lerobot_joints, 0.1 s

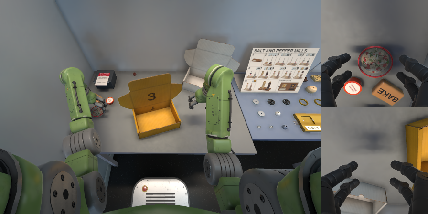R joints 1 -21 72 72 124 144 31, 501 -207 139, 21 1 -98, -2 100 0, 59, tips 19 -38 147, 18 37 147, -18 38 147, -18 -38 146. L joints 22 5 56 43 48 -132 -62, 526 380 58, 0 0 -100, -3 100 0, 88, tips 18 52 146, 18 -52 146, -18 -52 147, -18 53 146. Torso joints 696. Base. Head 0 57. Camera 100 -4 730, 55 0 -84, 0 -100 0
{"right_j1.pos": 1.4, "right_j2.pos": -21.2, "right_j3.pos": 72.3, "right_j4.pos": 72.0, "right_j5.pos": 123.5, "right_j6.pos": 144.2, "right_j7.pos": 30.6, "right_grip.pos": 47, "right_thumb_x.pos": 18.5, "right_thumb_y.pos": -37.6, "right_thumb_z.pos": 146.5, "right_index_x.pos": 18.4, "right_index_y.pos": 37.4, "right_index_z.pos": 146.7, "right_middle_x.pos": -18.4, "right_middle_y.pos": 37.6, "right_middle_z.pos": 146.6, "right_ring_x.pos": -18.4, "right_ring_y.pos": -38.0, "right_ring_z.pos": 146.2, "left_j1.pos": 22.4, "left_j2.pos": 5.0, "left_j3.pos": 56.4, "left_j4.pos": 43.1, "left_j5.pos": 48.4, "left_j6.pos": -132.3, "left_j7.pos": -62.1, "left_grip.pos": 70, "left_thumb_x.pos": 18.1, "left_thumb_y.pos": 52.4, "left_thumb_z.pos": 146.1, "left_index_x.pos": 18.4, "left_index_y.pos": -51.9, "left_index_z.pos": 146.4, "left_middle_x.pos": -18.4, "left_middle_y.pos": -52.3, "left_middle_z.pos": 146.6, "left_ring_x.pos": -18.4, "left_ring_y.pos": 52.6, "left_ring_z.pos": 146.5, "t1.pos": 696.2, "forward.pos": 0.0, "left.pos": 0.0, "turn_left.pos": 0.0, "pan.pos": -0.1, "tilt.pos": 57.0}

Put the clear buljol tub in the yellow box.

{"right_j1.pos": 1.2, "right_j2.pos": -20.5, "right_j3.pos": 72.0, "right_j4.pos": 71.6, "right_j5.pos": 123.5, "right_j6.pos": 144.0, "right_j7.pos": 30.8, "right_grip.pos": 47, "right_thumb_x.pos": 18.5, "right_thumb_y.pos": -37.8, "right_thumb_z.pos": 146.5, "right_index_x.pos": 18.4, "right_index_y.pos": 36.9, "right_index_z.pos": 146.4, "right_middle_x.pos": -18.4, "right_middle_y.pos": 38.0, "right_middle_z.pos": 146.4, "right_ring_x.pos": -18.4, "right_ring_y.pos": -38.0, "right_ring_z.pos": 146.2, "left_j1.pos": 22.4, "left_j2.pos": 5.8, "left_j3.pos": 55.8, "left_j4.pos": 42.7, "left_j5.pos": 48.2, "left_j6.pos": -132.0, "left_j7.pos": -62.3, "left_grip.pos": 70, "left_thumb_x.pos": 18.1, "left_thumb_y.pos": 52.5, "left_thumb_z.pos": 146.0, "left_index_x.pos": 18.4, "left_index_y.pos": -52.3, "left_index_z.pos": 146.3, "left_middle_x.pos": -18.4, "left_middle_y.pos": -52.0, "left_middle_z.pos": 146.4, "left_ring_x.pos": -18.4, "left_ring_y.pos": 52.5, "left_ring_z.pos": 145.9, "t1.pos": 696.2, "forward.pos": -0.3, "left.pos": -0.3, "turn_left.pos": 0.0, "pan.pos": -0.1, "tilt.pos": 57.0}
